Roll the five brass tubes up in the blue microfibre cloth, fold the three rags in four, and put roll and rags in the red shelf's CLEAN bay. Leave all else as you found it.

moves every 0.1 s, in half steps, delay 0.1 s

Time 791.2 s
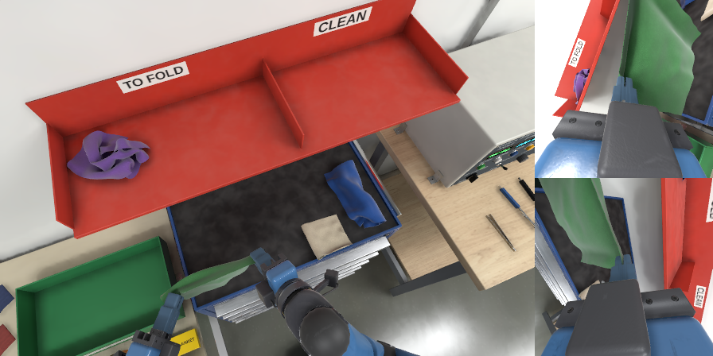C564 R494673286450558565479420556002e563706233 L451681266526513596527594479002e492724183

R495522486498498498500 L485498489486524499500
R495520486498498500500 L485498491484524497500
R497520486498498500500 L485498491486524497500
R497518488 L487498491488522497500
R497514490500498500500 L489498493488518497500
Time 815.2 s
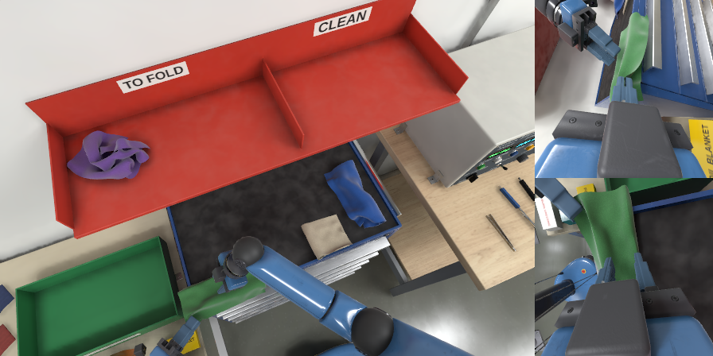C564 R464742281459589483462500592036e556691249 L449744257554517582510596474002e492724181

R502500500
hold
hold
R500500500
R500502500
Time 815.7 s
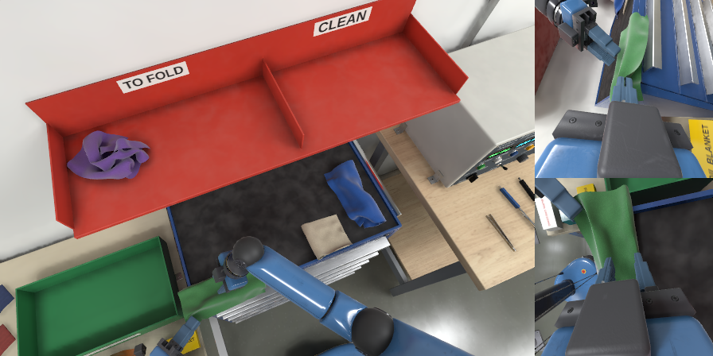C564 R464742281459589483462500592036e556692249 L449744257554517582510596474002e492724181

R500504500
R500506498
R500506498
R500508500
R500506500
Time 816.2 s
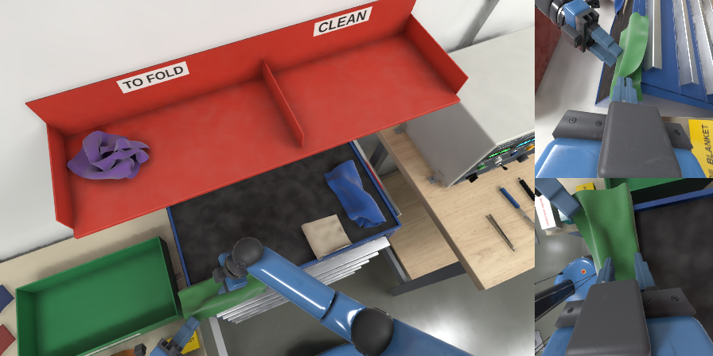C564 R464744281459589483462500592036e556692249 L449744257554517582510596474002e492724181

R502506500
R502508500
R500508500
R500506500
R500506500
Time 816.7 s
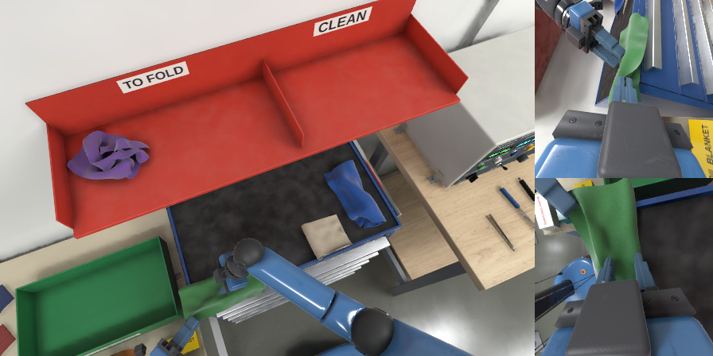C564 R464746281459589483462500592036e556692249 L449744257554517582510596474002e492724181

R500508500
R500506498500500502500
R502506498
R502506500
R500500500
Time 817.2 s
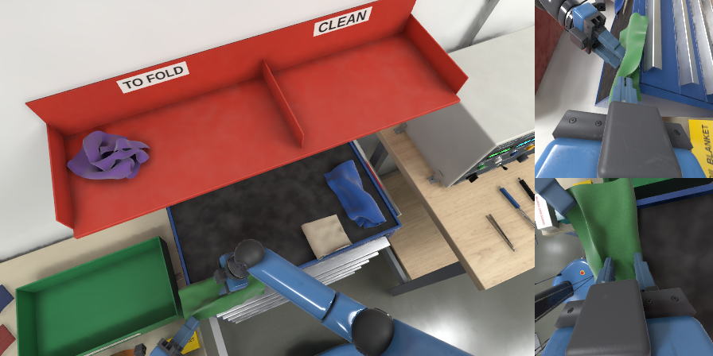C564 R464747281457589483462500592036e557692249 L449744257554517582510596474002e492724181

hold
R500500500
hold
hold
hold
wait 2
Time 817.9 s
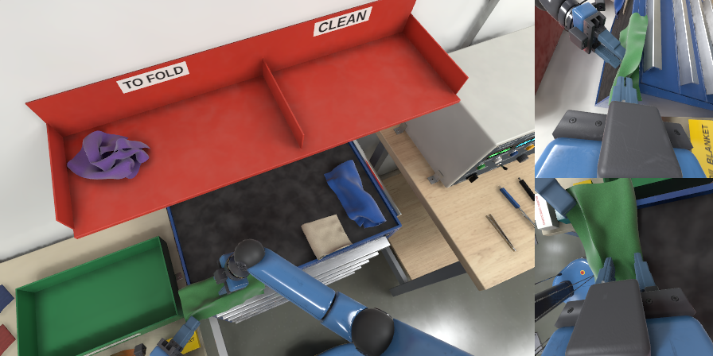C564 R464747281458589483462500592036e557692249 L449744257554517582510596474002e492724181

R500502500
R500502502 L500498502
R501502506 L499496506
R497502510 L495494510
R495502512 L495494512
R495502512 L495494512
R495502514 L493496515
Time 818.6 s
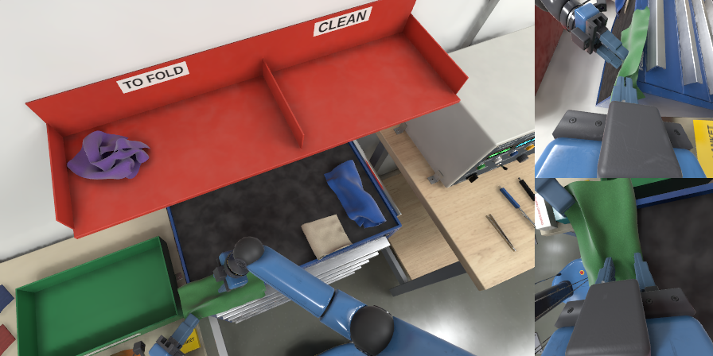C564 R463747283458589483462500592036e556690251 L448743259554517582510596474002e490724182

R493502515 L493496515
R493502515 L495498514
R495502512 L495500512
R497502512 L495500510
R497502508 L497500508
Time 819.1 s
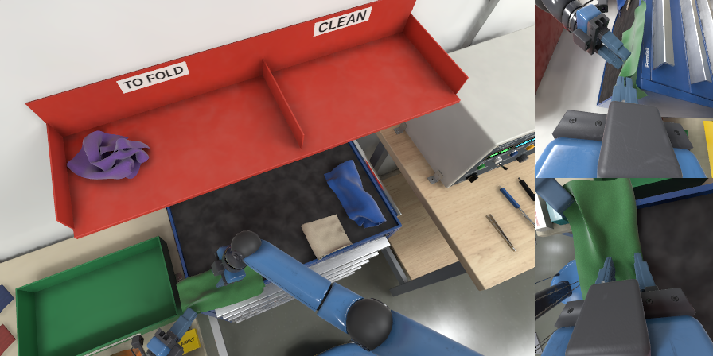C564 R462747286458589483462500592036e553683254 L447742263554517582510596474002e488723183

R499502506 L498500504
L498500502
hold
R500502500
hold
hold
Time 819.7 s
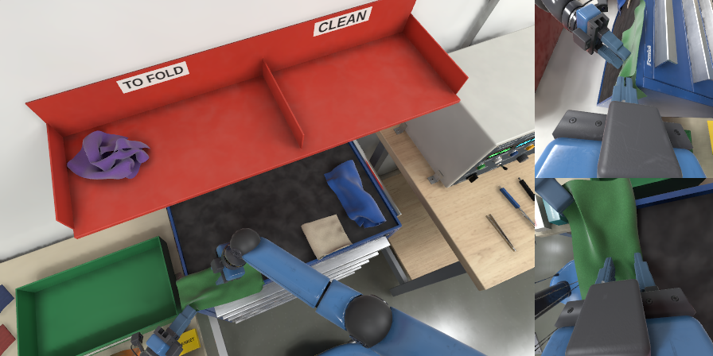C564 R461747288458589483462500592036e552680255 L446742264554517582510596474002e487722184

hold
L500500500500500500515
L500500500500500500511
hold
hold
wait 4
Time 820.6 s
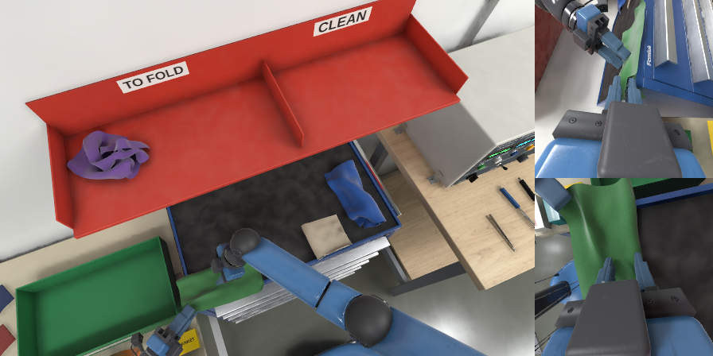C564 R461747288458589483462500592036e552680255 L446742264554517582510596474013e487722184

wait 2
L498498496
L495496490
L491496485
L490496481
L488496481
L488496481
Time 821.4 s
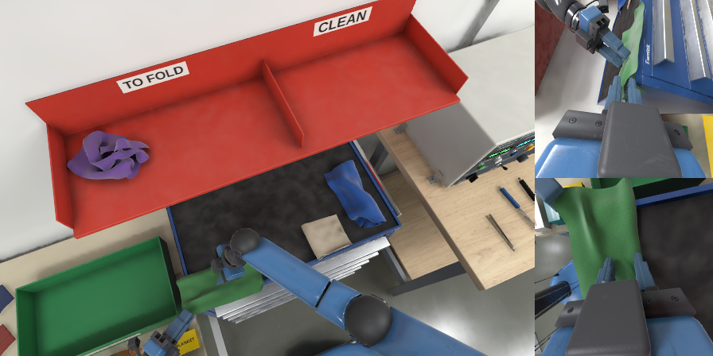C564 R461747288458589483462500592036e552680255 L445741261554517583510596474013e487722183

L491496485
L495496488
L497498494
hold
hold
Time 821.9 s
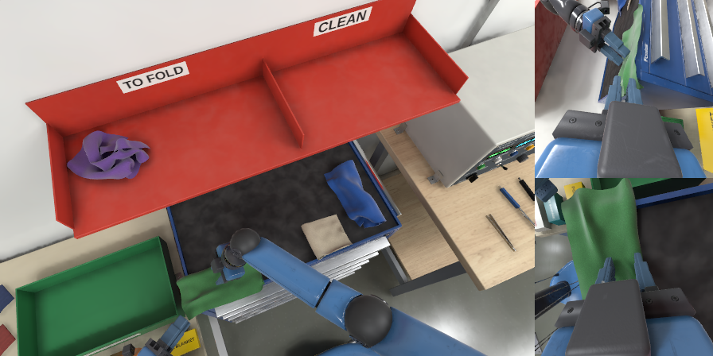C564 R461747288458589483462500592036e552680255 L443740257554517583510596474013e486722182

L494498499495496494540
L490496495489492487540
L485496489482490482540
L481496488480488478540
L479496488478486476535
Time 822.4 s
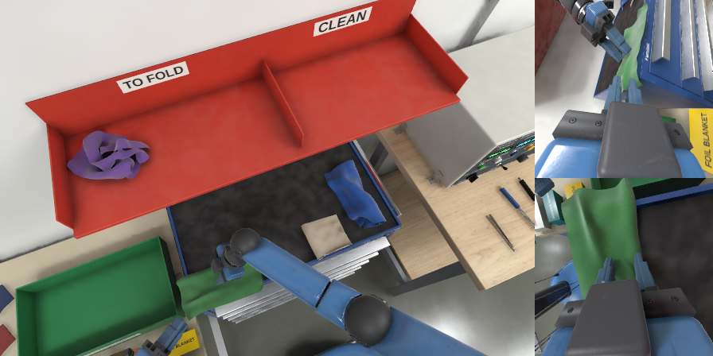C564 R461747288458589483462500592036e552680255 L441740256551519584520592467021e486722181

L479496490478484476500
L483498491480486474500
L487498493480488474500
L490498497481488472500
L494500501481488472500
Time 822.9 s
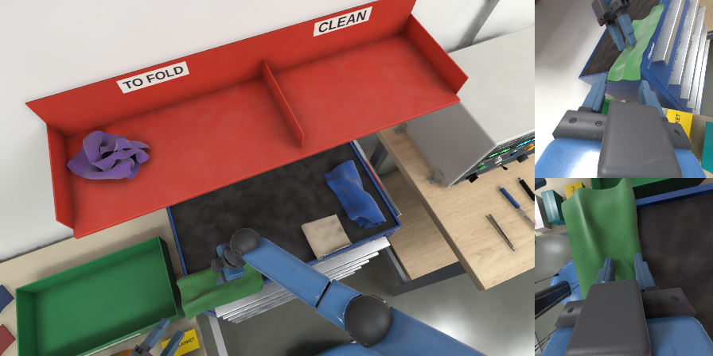C564 R461747288458589483462500592036e552680255 L436739253545524586546576454056e486722180

L496500500481488472500
L496500500483488471500
L496500500483490469500
L496500500481490470500
L496500500481490472500
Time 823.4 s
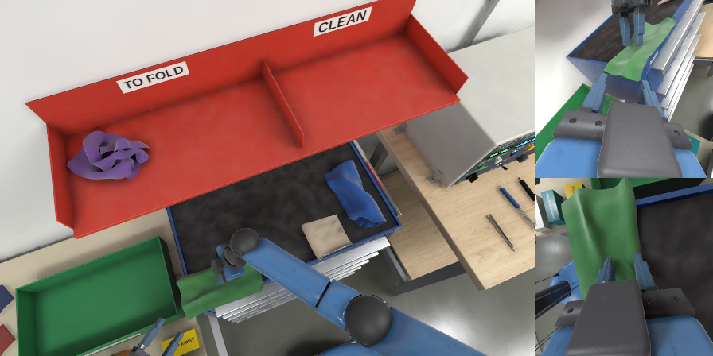C564 R461747288458589483462500592036e552680255 L434739253543526586570551450056e486722180

L496500500483488471500
L496500500483488471500
L496500500481490472500
L496500500481490470500
L496500500483488469500
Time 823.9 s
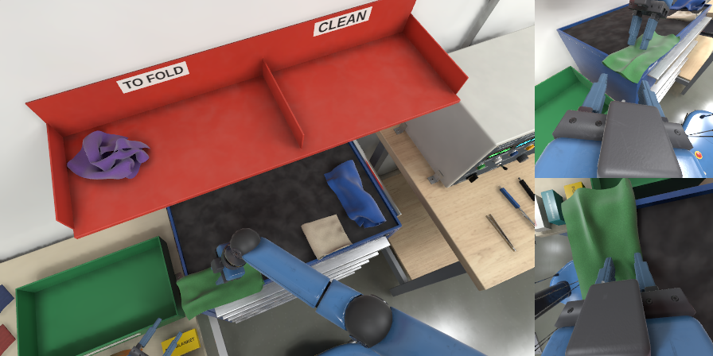C564 R461747288458589483462500592036e552680255 L433739252542529586585520452056e485722180

L496502500485490471500
L496502500485490469500
L496504502485490467500
L498506504487490469500
L498506504487490469500
